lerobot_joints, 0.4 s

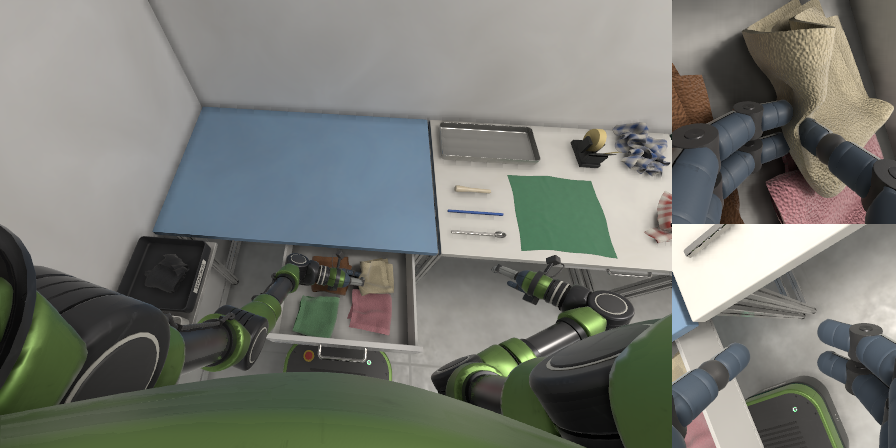R joints 61 -3 98 62 -112 59, 385 -443 893, 47 14 -87, -31 -90 -31, 43, tips 0 -31 145, 12 30 147, -12 29 147. L joints -12 3 46 86 -76 22, 394 -41 703, 25 -66 -71, -42 -74 53, 0, tips 0 15 144, 12 -3 145, -12 -2 144. Torso joints 707. Base. Head 6 63. Camera 95 5 1692, 45 5 -89, 10 -99 0
{"right_j1.pos": 60.7, "right_j2.pos": -2.9, "right_j3.pos": 98.2, "right_j4.pos": 62.0, "right_j5.pos": -111.6, "right_j6.pos": 59.2, "right_grip.pos": 34, "right_thumb_x.pos": 0.0, "right_thumb_y.pos": -31.1, "right_thumb_z.pos": 145.1, "right_index_x.pos": 11.5, "right_index_y.pos": 29.7, "right_index_z.pos": 146.5, "right_middle_x.pos": -11.5, "right_middle_y.pos": 29.3, "right_middle_z.pos": 147.0, "left_j1.pos": -12.4, "left_j2.pos": 3.2, "left_j3.pos": 45.9, "left_j4.pos": 86.1, "left_j5.pos": -76.4, "left_j6.pos": 22.1, "left_grip.pos": 0, "left_thumb_x.pos": 0.0, "left_thumb_y.pos": 15.0, "left_thumb_z.pos": 144.0, "left_index_x.pos": 11.5, "left_index_y.pos": -3.1, "left_index_z.pos": 145.0, "left_middle_x.pos": -11.5, "left_middle_y.pos": -2.1, "left_middle_z.pos": 144.4, "t1.pos": 706.8, "forward.pos": 0.0, "left.pos": 0.0, "turn_left.pos": 0.0, "pan.pos": 5.8, "tilt.pos": 63.0}

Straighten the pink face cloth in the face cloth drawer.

{"right_j1.pos": 60.7, "right_j2.pos": -2.9, "right_j3.pos": 98.2, "right_j4.pos": 62.0, "right_j5.pos": -111.6, "right_j6.pos": 59.2, "right_grip.pos": 34, "right_thumb_x.pos": 0.0, "right_thumb_y.pos": -30.8, "right_thumb_z.pos": 145.1, "right_index_x.pos": 11.5, "right_index_y.pos": 29.6, "right_index_z.pos": 147.0, "right_middle_x.pos": -11.5, "right_middle_y.pos": 29.5, "right_middle_z.pos": 147.0, "left_j1.pos": -12.4, "left_j2.pos": 3.2, "left_j3.pos": 46.0, "left_j4.pos": 86.0, "left_j5.pos": -76.4, "left_j6.pos": 22.1, "left_grip.pos": 16, "left_thumb_x.pos": 0.0, "left_thumb_y.pos": 25.0, "left_thumb_z.pos": 145.0, "left_index_x.pos": 11.5, "left_index_y.pos": -23.3, "left_index_z.pos": 146.0, "left_middle_x.pos": -11.5, "left_middle_y.pos": -23.3, "left_middle_z.pos": 146.4, "t1.pos": 706.8, "forward.pos": -0.1, "left.pos": 0.0, "turn_left.pos": 0.0, "pan.pos": 5.9, "tilt.pos": 63.0}
